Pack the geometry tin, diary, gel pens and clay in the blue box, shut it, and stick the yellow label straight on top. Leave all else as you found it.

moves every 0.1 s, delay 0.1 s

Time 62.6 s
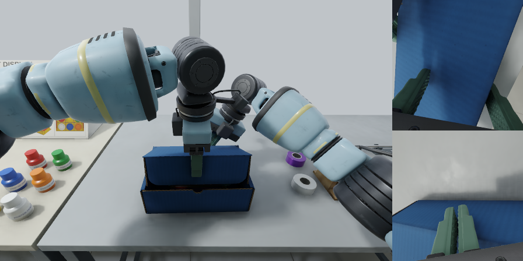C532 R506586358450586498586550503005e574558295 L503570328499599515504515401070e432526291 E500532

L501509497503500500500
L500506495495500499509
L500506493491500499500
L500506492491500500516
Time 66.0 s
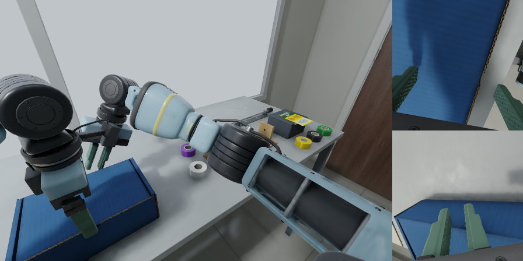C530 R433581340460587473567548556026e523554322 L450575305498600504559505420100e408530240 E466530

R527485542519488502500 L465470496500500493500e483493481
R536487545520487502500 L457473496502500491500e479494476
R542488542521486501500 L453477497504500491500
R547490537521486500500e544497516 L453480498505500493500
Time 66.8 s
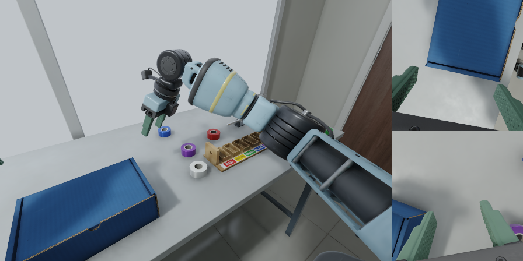C530 R468570371460591512536504593058e552549333 L417556302517598513559500420100e395528224 E466530

R558496514517488497500e557502499
R558498512516489498500e560502494 L500500500
R558498510515489498500 L500501500500500500500
R558499508515490497500
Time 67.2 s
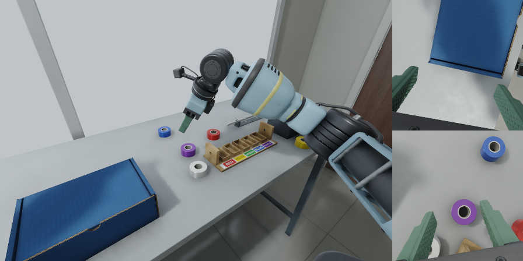C530 R494569378459587528518478596058e578551333 L416555302517598512559500420100e394528223 E466530

R558499506515491497500
R559500506514491497500
R559500506513492496500
R558500505513493496500
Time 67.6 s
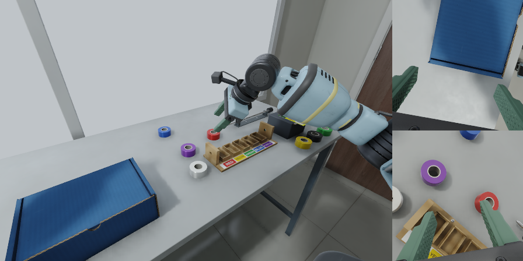C530 R520569382457581541503456590058e603553325 L416555302517598512559500420100e394528223 E466530

R558501505513493497500
R559501506512493497500
R559502506512493496500
R558502506512494496500
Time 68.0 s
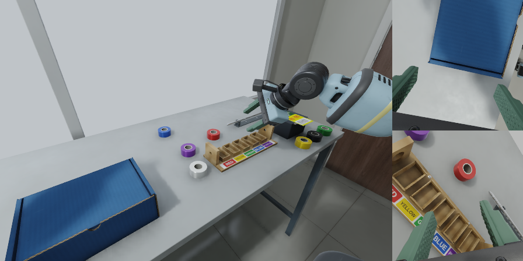C530 R546569385456574551491440579058e625549309 L416555302517598512559500420100e394528223 E466530

R558502507512494497500e528486460
R559502508512494497500e522489463
R559503509512495497500
R558504510511496496500
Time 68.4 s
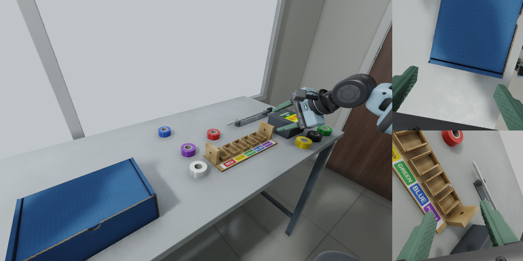C530 R572570388454565560482427566058e638542292 L416555302517598512559500420100e394528223 E466530

R558505512511496496500 L500500500
R557505514511496496500
R556505515511497496500
R552506516510497497500
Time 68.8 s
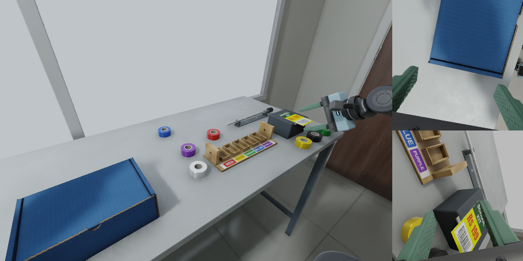C530 R597572395453557568475418551058e642541282 L416555302517598512559500420100e394528223 E466530

R547507517508497498500
R533506514505498499500
R519505510502500500500
R508502505
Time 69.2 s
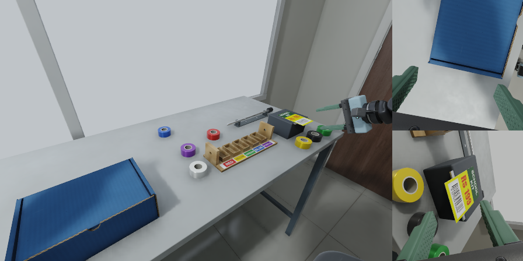C530 R615575401452551572472414542058e642546284 L416555302517598512559500420100e394528223 E466530

R501500501501500500500
hold
R500500500500500500500
hold
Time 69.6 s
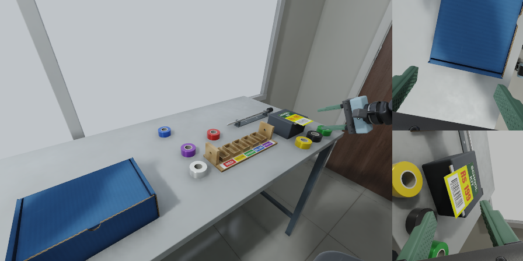C530 R616575402452550572472413541058e641547285 L416555302517598512559500420100e394528223 E466530

R499501501
R496503505
R492506511
R489508516500499500500
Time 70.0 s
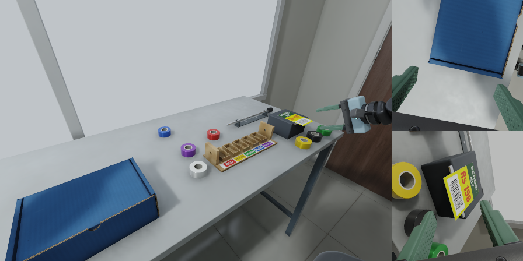C530 R615576404452550572472413541058e641547286 L416555302517598512559500420100e394528223 E466530

R488509518
R489508516
R492506512
R496503506
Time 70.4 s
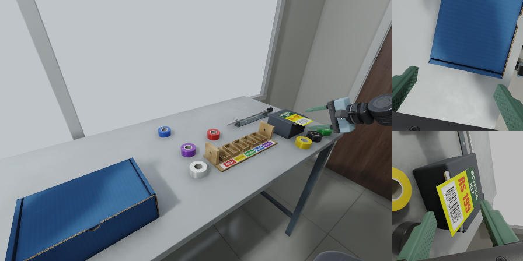C530 R610580411451550571472413541058e637548293 L416555302517598512559500420100e394528223 E466530

R499501502
hold
R500500500500500500460
R500500500500500500460
R500500500500500500460
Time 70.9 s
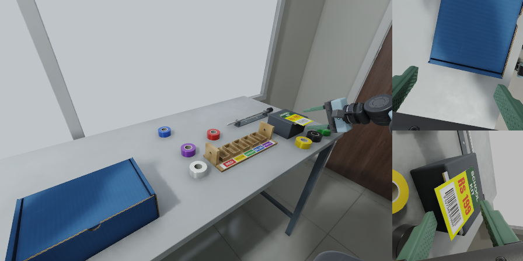C530 R609580412451550572472413541054e636548295 L416555302517598512559500420100e394528223 E466530

R500500500500500500461
hold
hold
hold
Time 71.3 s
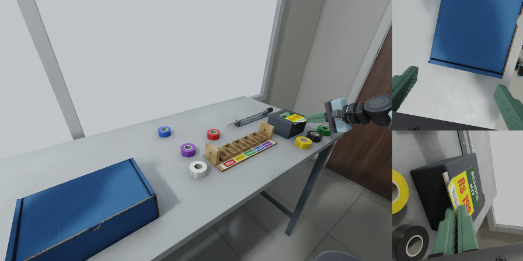C530 R609580412451550572472413541000e636548295 L416555302517598512559500420100e394528223 E466530

hold
R500493500
R499484501
R498476502
